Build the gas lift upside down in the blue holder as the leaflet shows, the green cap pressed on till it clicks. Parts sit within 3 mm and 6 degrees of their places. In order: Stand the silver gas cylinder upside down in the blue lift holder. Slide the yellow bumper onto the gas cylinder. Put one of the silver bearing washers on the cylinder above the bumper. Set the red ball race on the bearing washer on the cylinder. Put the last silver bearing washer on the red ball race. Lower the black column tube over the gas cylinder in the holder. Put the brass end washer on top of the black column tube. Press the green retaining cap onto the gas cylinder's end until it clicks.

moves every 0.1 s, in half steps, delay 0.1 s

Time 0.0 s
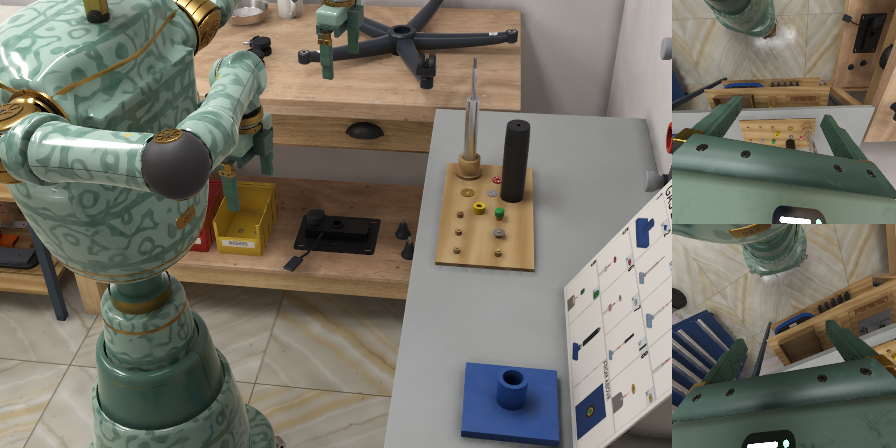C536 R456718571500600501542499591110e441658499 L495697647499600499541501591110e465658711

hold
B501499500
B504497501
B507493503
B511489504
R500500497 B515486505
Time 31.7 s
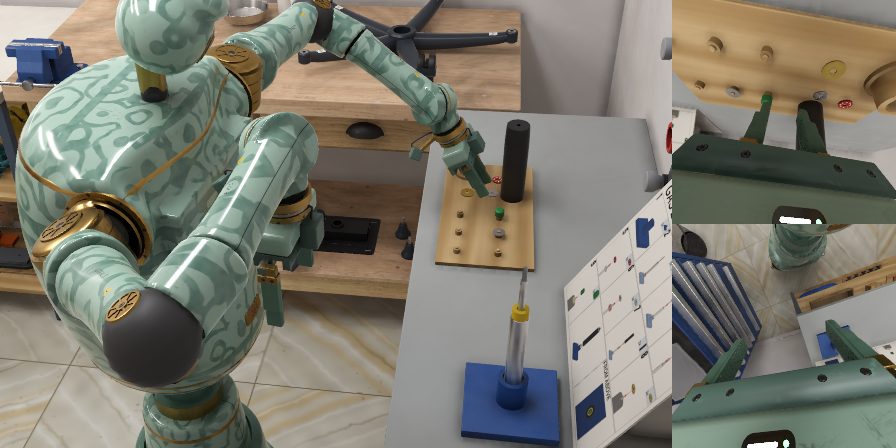C536 R480688468500600501528499596110e452643400 L569762631552585487525500597037e483674652

L532520555498502493500e526506488
L528514541499502494500e527508486
L521508525e516508490
L505506509500500497500e505506497
Le500500500
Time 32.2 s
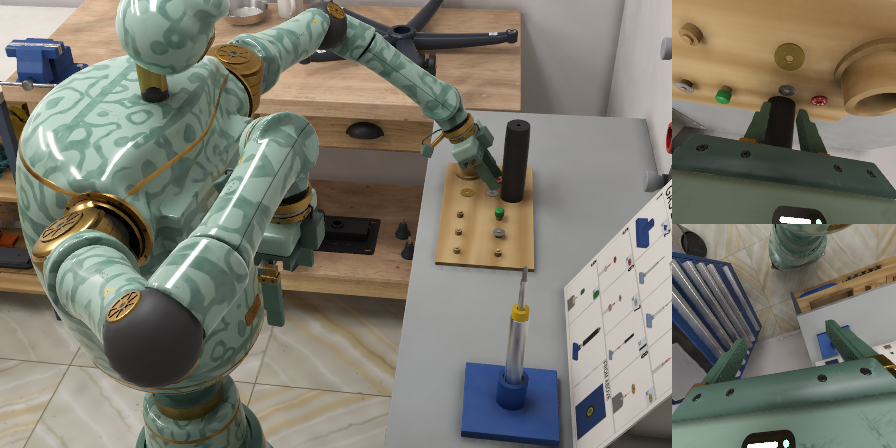C536 R480688468500600501528499596110e452643401 L575766641556582485526500597037e487677649

hold
L500498500
hold
hold
L498508499
L498518496500502503500
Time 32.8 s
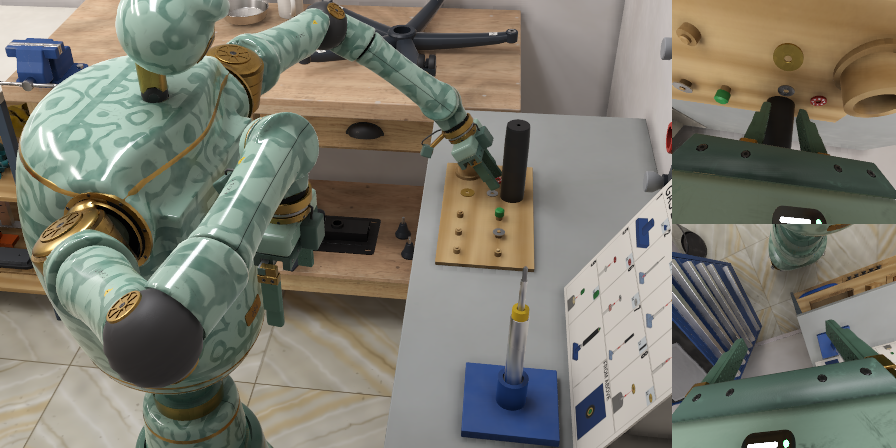C536 R480688468500600501528499596110e452643401 L575765641556582485526500597037e487676649

L498522496
L498522499
L497518500
L498512499
L500506500
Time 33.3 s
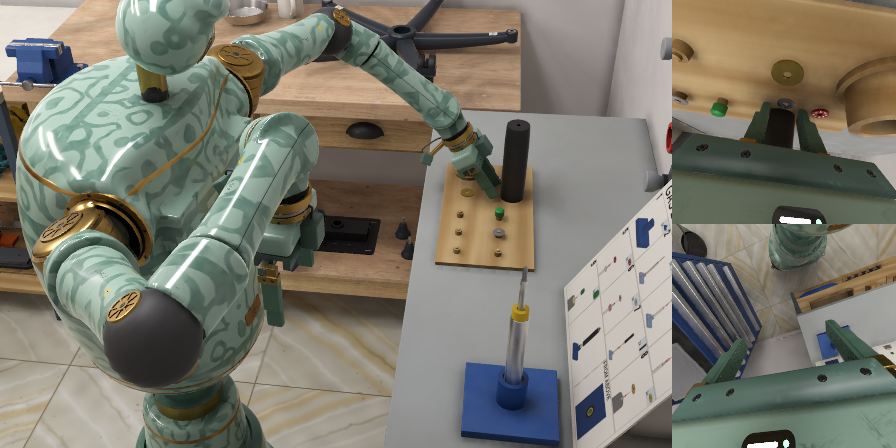C536 R480688468500600501528499596110e452643401 L575771640555582485527500596037e490679647

hold
hold
L500502500500500500463
hold
hold
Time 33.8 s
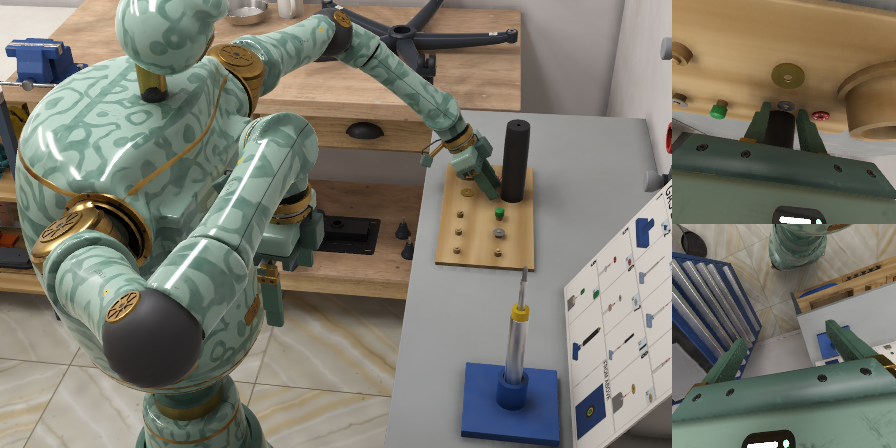C536 R480688468500600501528499596110e452643401 L575771640555582485527500596022e490679647

hold
L499500502
L499492502
L499482502
L500474500
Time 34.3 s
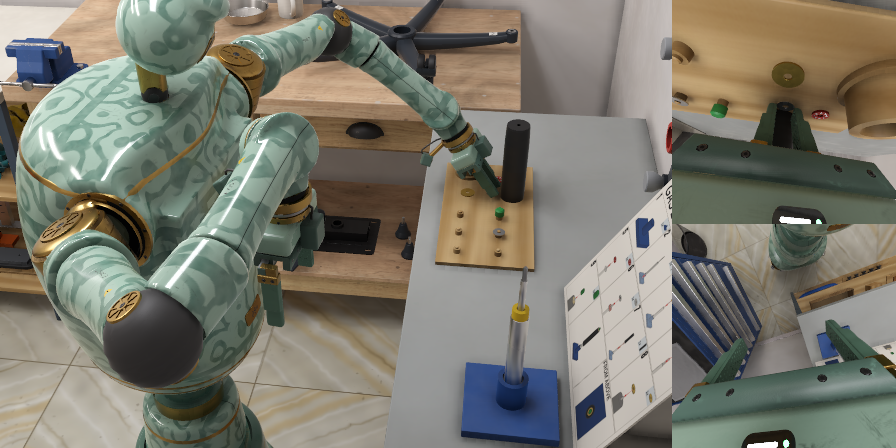C536 R480688468500600501528499596110e452643401 L575770641555582485526500596022e489678648

L500472500
L500480500
hold
hold
hold
L490488484
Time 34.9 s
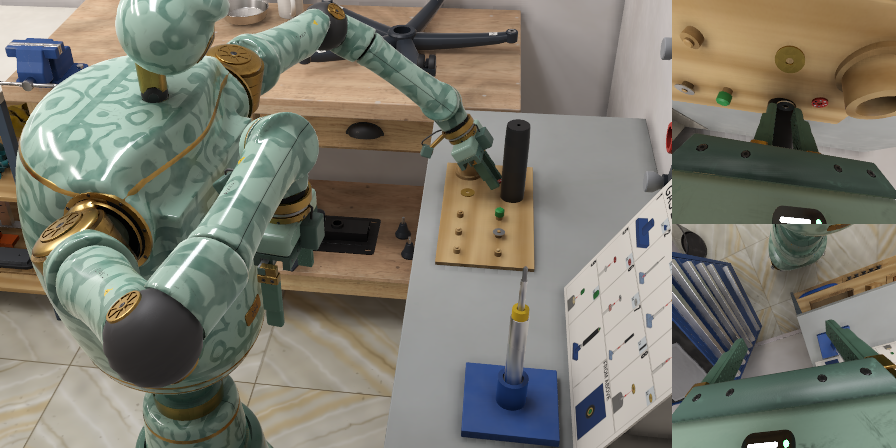C536 R480688468500600501528499596110e452643401 L575766641555582485526500596022e488677649

L482476465500498500500
L476466447
L478460433500498500500
L481454422
L487452415
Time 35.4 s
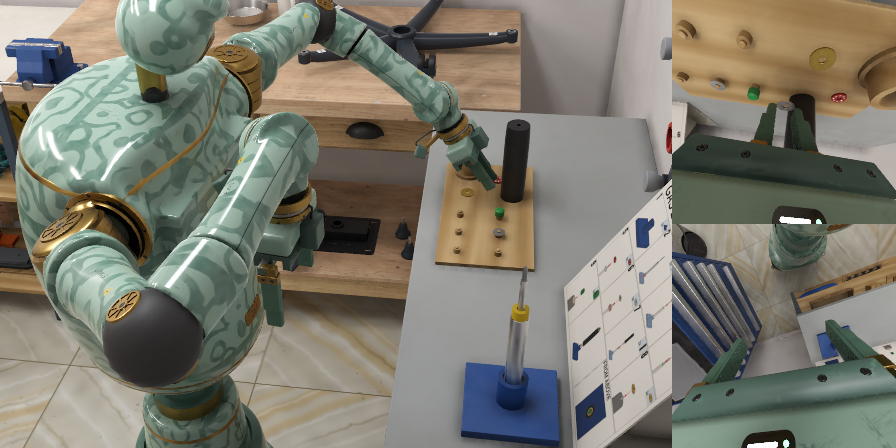C536 R480688468500600501528499596110e452643401 L570758627555582486525500597022e481674652

L491450410
L494450407
L497450407
L497450407e534488487
L495452408e539484481
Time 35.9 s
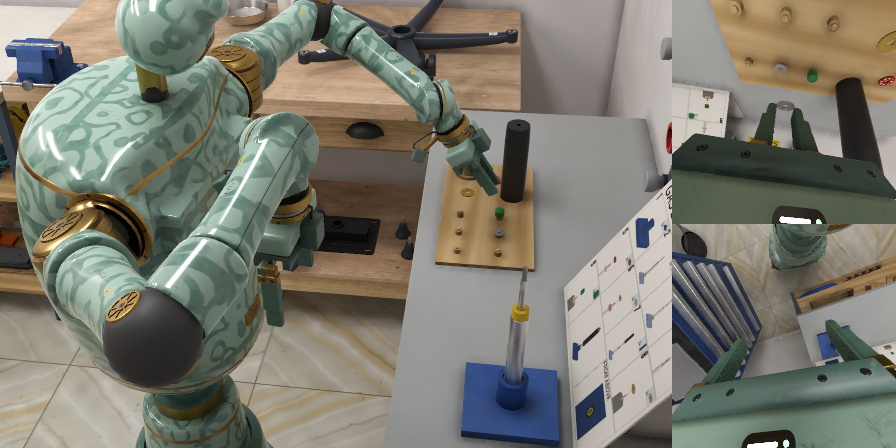C536 R480688468500600501528499596110e452643401 L568744602555582486525500597022e485672650

L495450408
L494452407
L495452405
L495452405
L497452407
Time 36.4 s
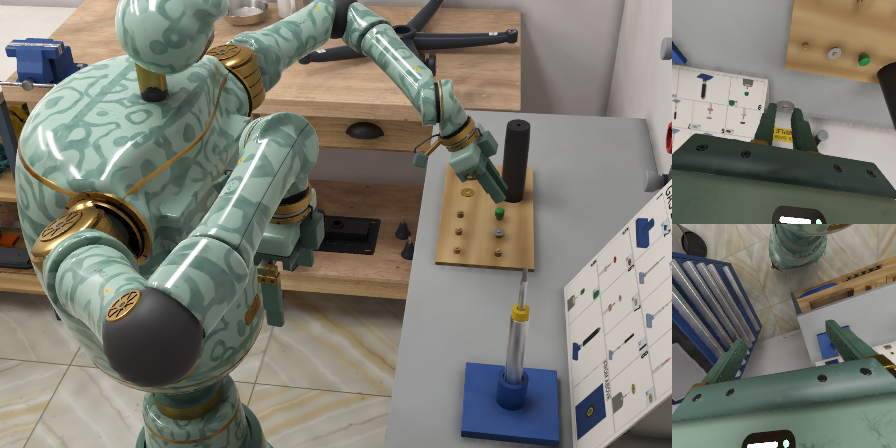C536 R480688468500600501528499596110e452643401 L566731577555583486525500597022e499667642

L495452405e559466447
L495452405
L494452407
L495452405
L497452407
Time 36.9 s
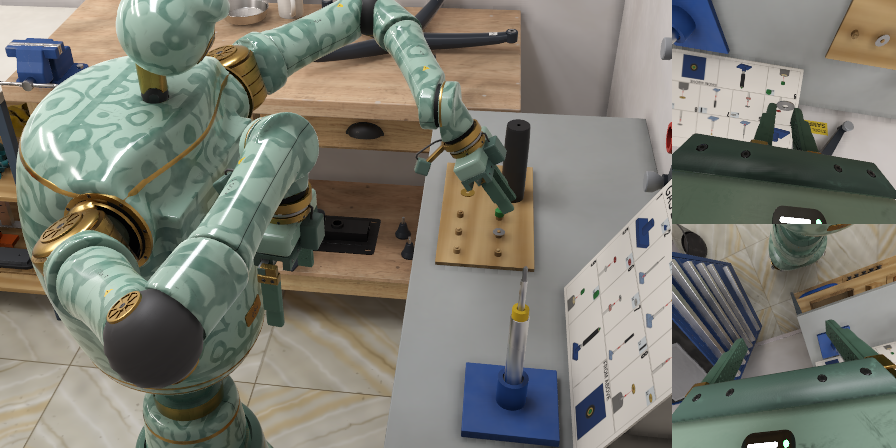C536 R480688468500600501528499596110e452643401 L565718551554583486525500597022e514658624

L495452405
L494452407
L495452408498500499500
L494454407
L495454405e514460411
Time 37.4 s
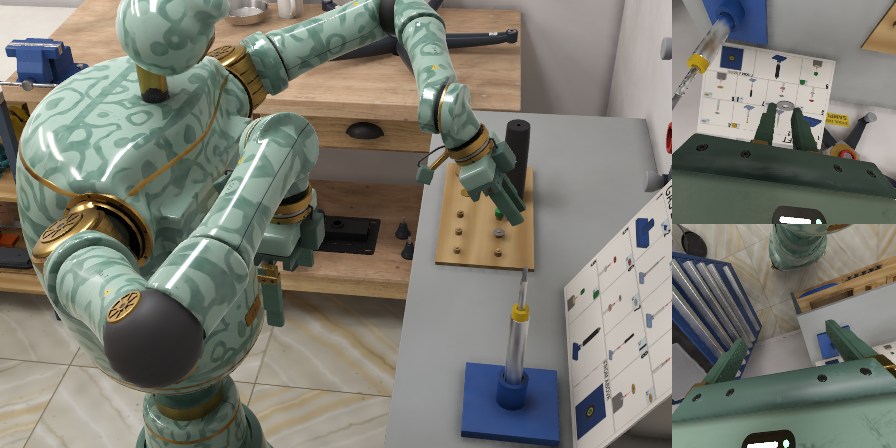C536 R480688468500600501528499596110e452643401 L564706526554583486525500597022e522649602

L494460404
L492466406498502499500
L495480415
L496490427
L496500442
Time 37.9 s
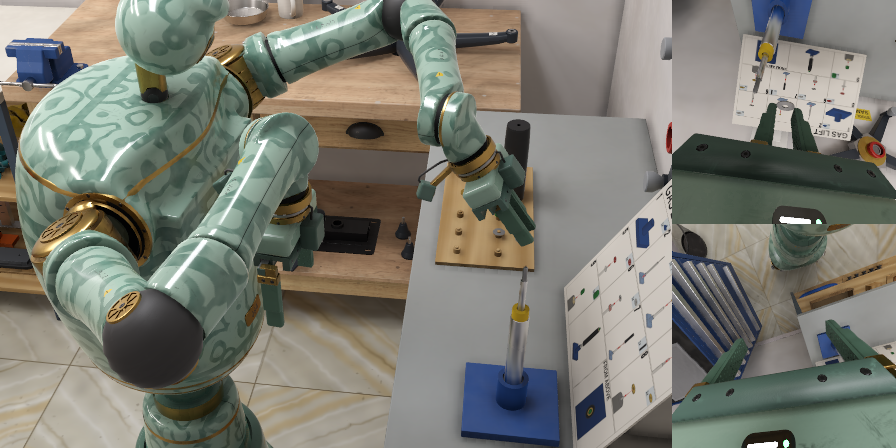C536 R480688468500600501528499596110e452643401 L562697501554583485526500597022e523643578

L497504459
L499502479
L499500494
hold
hold
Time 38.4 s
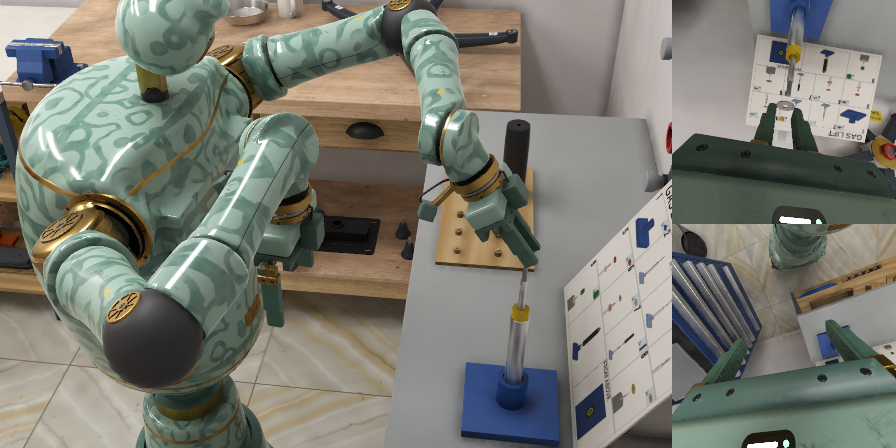C536 R480688468500600501528499596110e452643401 L562698493555582485526501597022e523644573

L497508503
L497516503
L497516503
L499512502
L499510502
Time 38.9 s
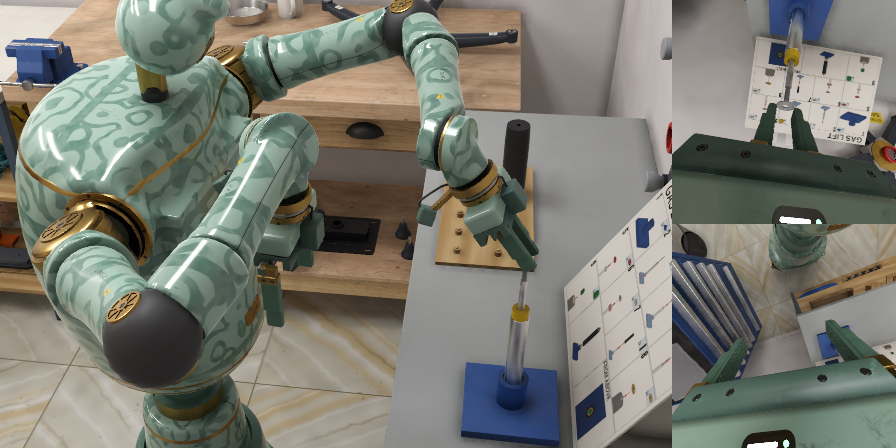C536 R480688468500600501528499596110e452643401 L561700494555582485526501597022e524645573

L500510500
L500512500
L500514500
L499514502
L497514500
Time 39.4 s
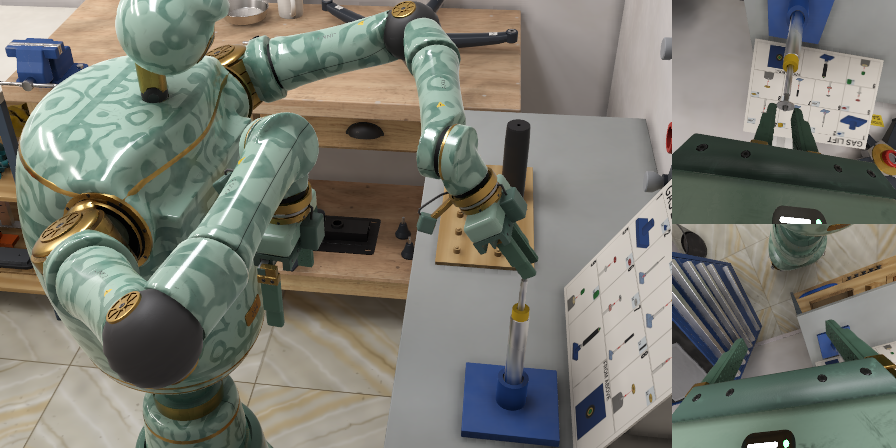C536 R480688468500600501528499596110e452643401 L562704494555582485526501597022e524647573

L500514500
L500514500
L499508502
hold
hold
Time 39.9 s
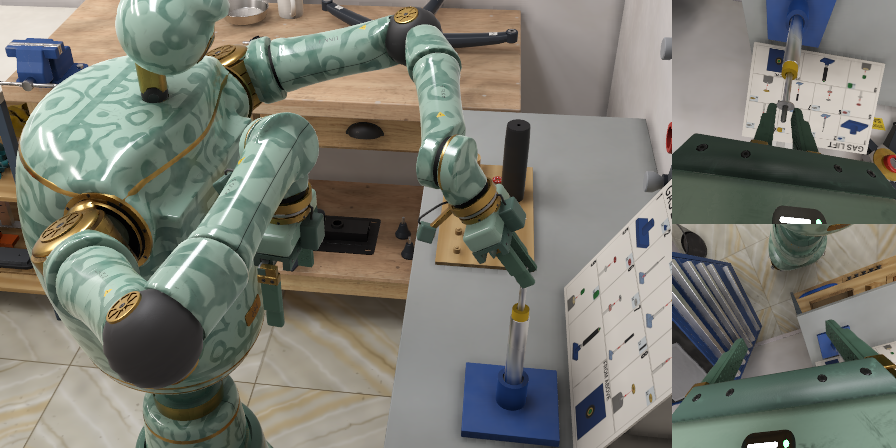C536 R480688468500600501528499596110e452643401 L561708494555582485526501597022e525649573

hold
L500500500500500500514
hold
hold
hold
L496488502
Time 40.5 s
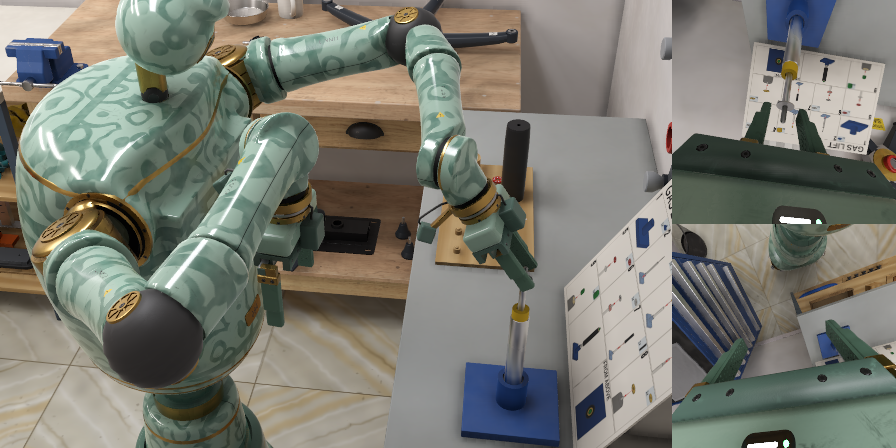C536 R480688468500600501528499596110e452643401 L562708494554582485526501597036e525649573

L492468504
L476462517
L455474536502504501500
L441494555500506503500
L439514571500504503500
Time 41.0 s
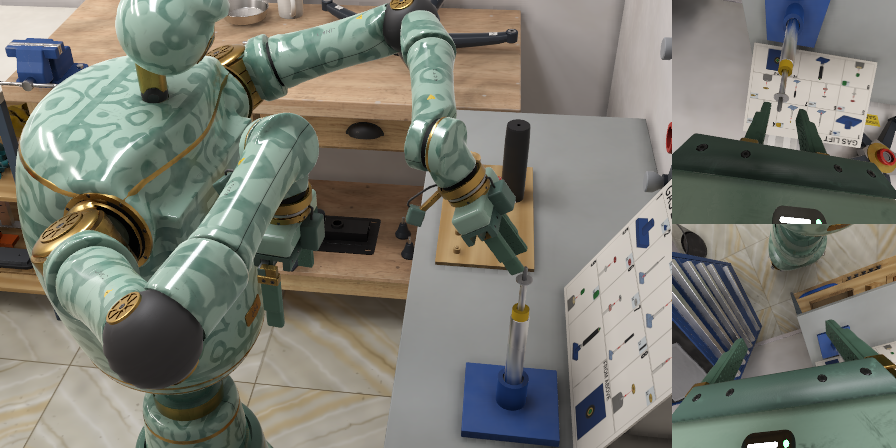C536 R480688467500600501528499596110e452643401 L556702497554583484527500596036e524644577

L447528583500504503500
L465536590503504503500
L484540595
L498542600
L510540599500500503500
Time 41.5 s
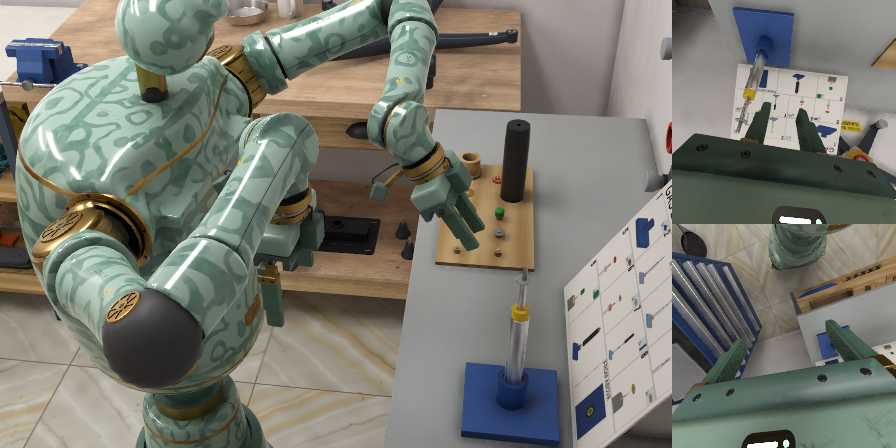C536 R480688468500600501528499596110e452643400 L545709520552583483531500595036e522646599

L516540596
L523540594502500501500
L526540594503500503500
L528540595
L528538595502498501500e447530570
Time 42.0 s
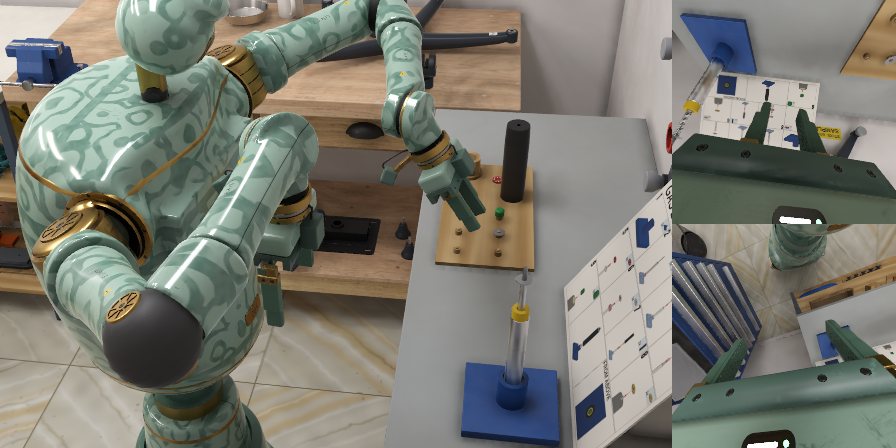C536 R480688468500600501528499596110e452643400 L551721549551585483531500595036e510660630

L528538595
L526538594
L523540594500498503500
L518540595
L515538595502500501500
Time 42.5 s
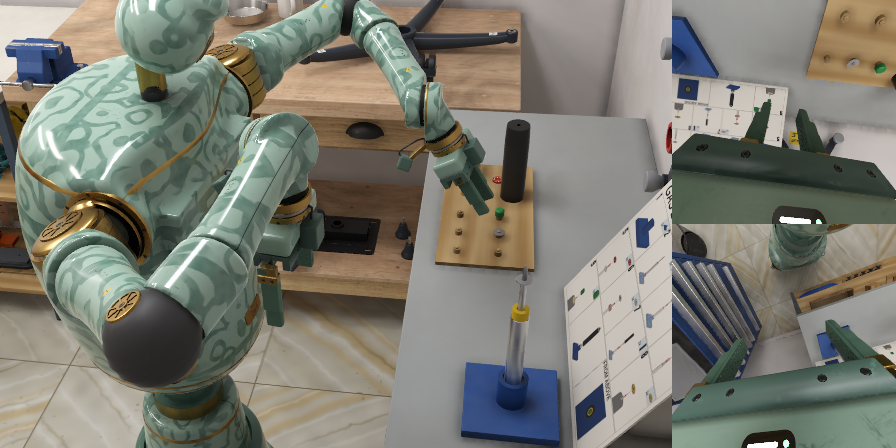C536 R480688468500600501528499596110e452643400 L558731572550585484530501595036e498666643

L514538597
L512540595502500501500
L509540596
L508540597502500501500
L508538597
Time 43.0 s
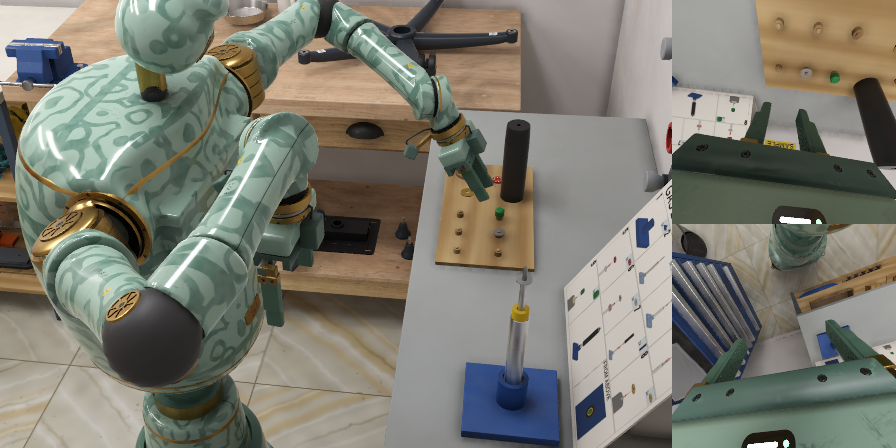C536 R480688468500600501528499596110e452643400 L563743601549586484530500595036e482671652

L508538594502500501500
L509538596
L512538595
L516538594502498501500
L523538592
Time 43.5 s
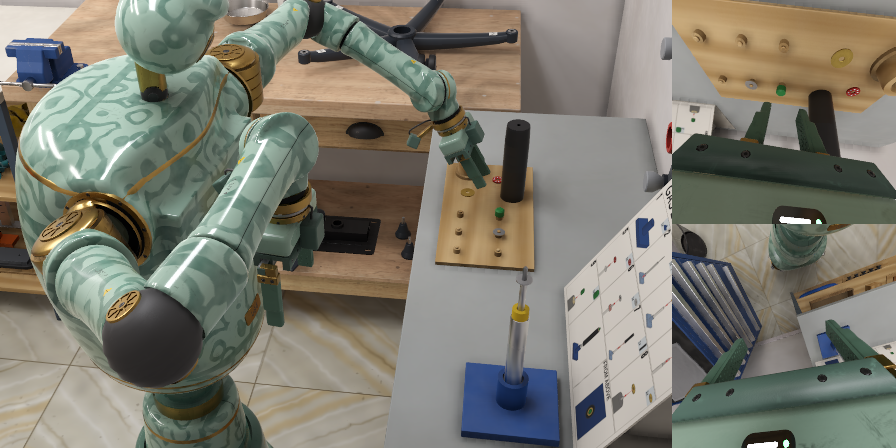C536 R480688468500600501528499596110e452643400 L566754627548586485530500595036e479673653

L530538589502498501500
L536536579500498500500
L540530564500496500500
L537524549
L532518534500498500500
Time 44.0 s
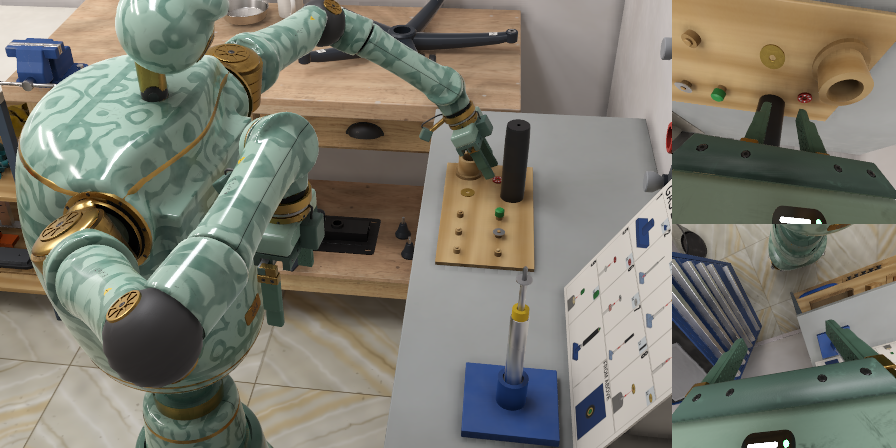C536 R480688468500600501528499596110e452643400 L576763649548587486527500596036e490677647

L523510519500498500500
L511504506
hold
hold
hold
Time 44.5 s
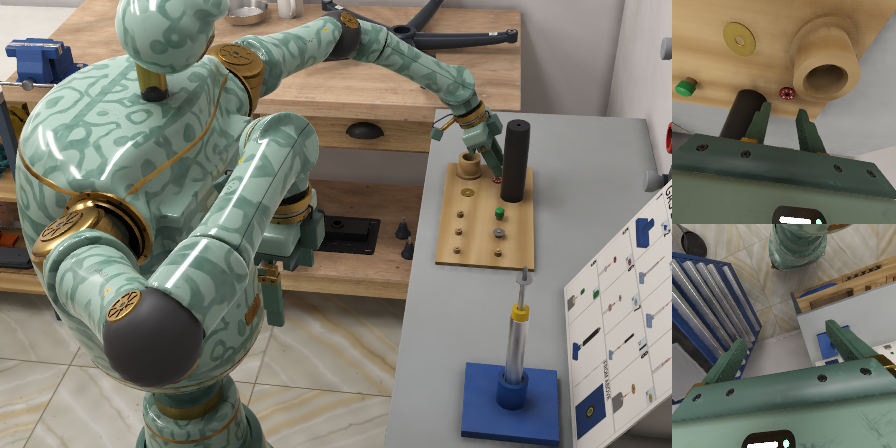C536 R480688468500600501528499596110e452643401 L580765653548587487526500597036e494679645

hold
hold
hold
L500500500
hold
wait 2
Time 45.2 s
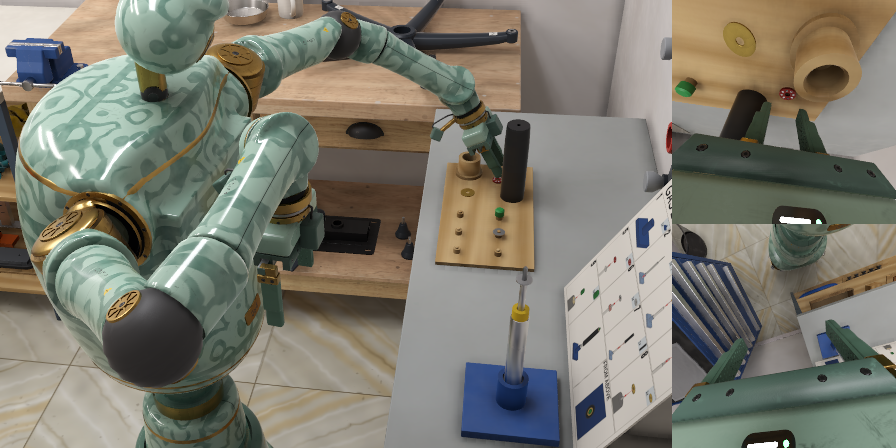C536 R480688468500600501528499596110e452643401 L580766652548587487526500597036e494680645

L497508500
L497516500501500498500
L500520500
L502520501
L500518500
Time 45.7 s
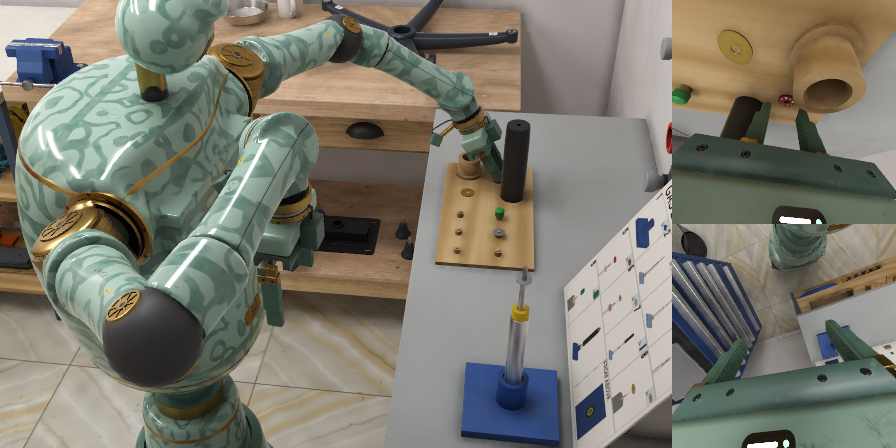C536 R480688468500600501528499596110e452643401 L580770653549587487526500597036e495682643

L498512499
L499504502
hold
L498500499
L498500499500500500464
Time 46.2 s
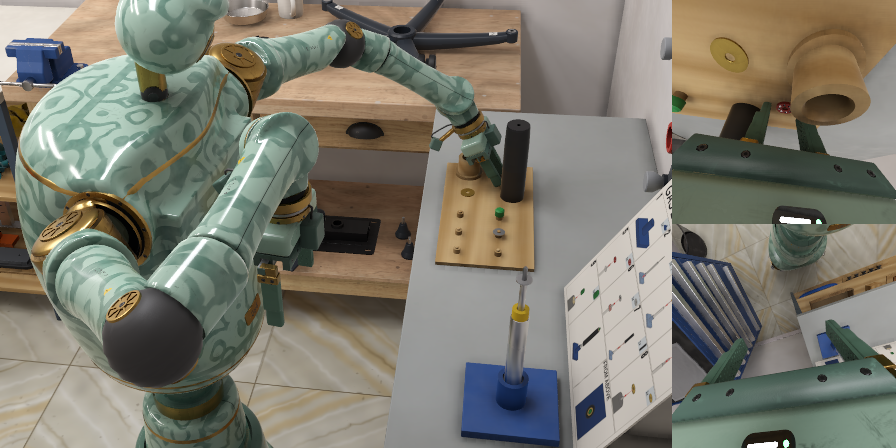C536 R480688468500600501528499596110e452643401 L580772653549586488526499597036e496683643

hold
L500500500
hold
L500498500
L500490500
L500480500
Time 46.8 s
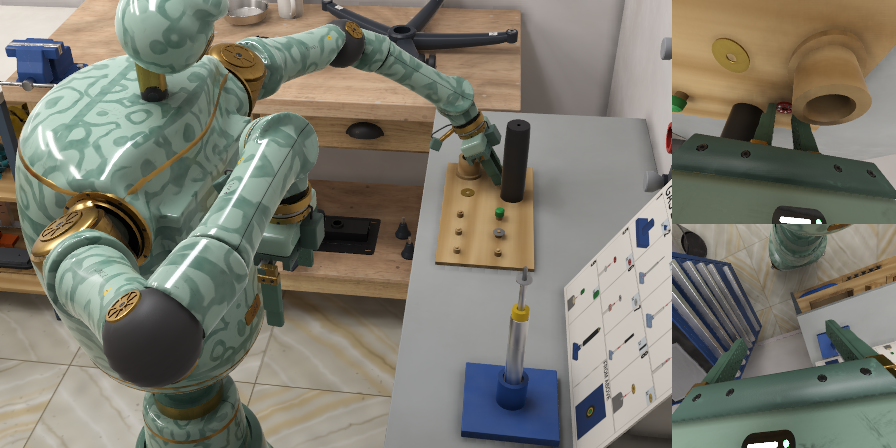C536 R480688468500600501528499596110e452643401 L580771653549587487526500597023e495683643

L499474502
L500474500
L500484500
hold
hold
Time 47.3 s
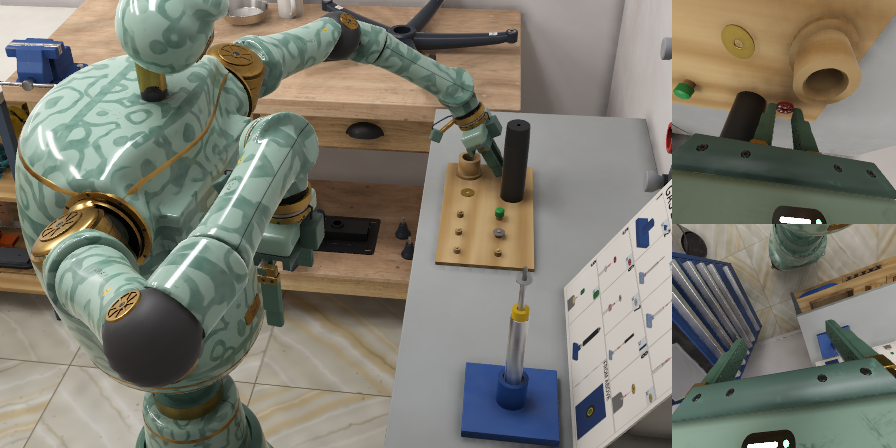C536 R480688468500600501528499596110e452643401 L580766653548587487526500597023e494680645

L482488490
L464478478
L454468462500502500500
L455460445
L462456427
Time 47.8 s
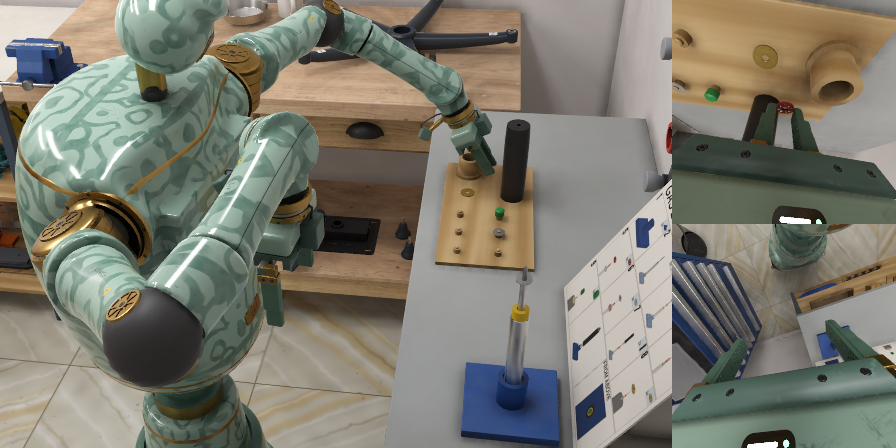C536 R480688468500600501528499596110e452643401 L571760645549586487526499596023e483674652

L470452413
L481452407
L488452405
L494454404
L495454405
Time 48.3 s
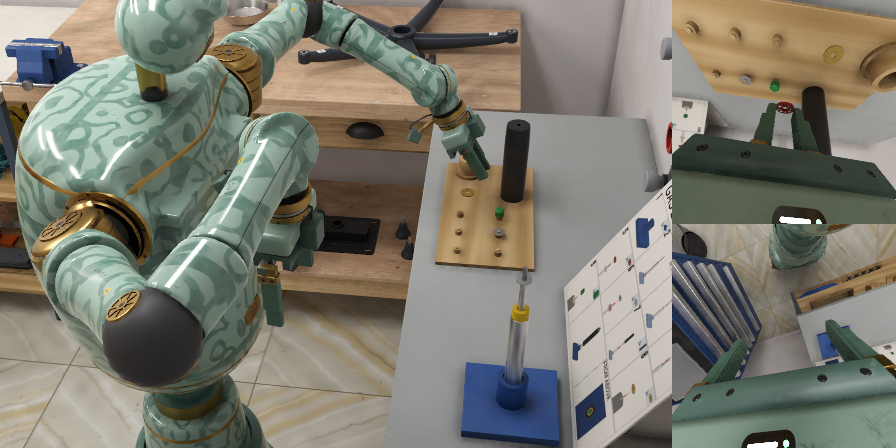C536 R480688468500600501528499596110e452643401 L566747620548587487527499596023e478672654

L496454404
L496454404
L496454404
L496454404
L496456404e554486472
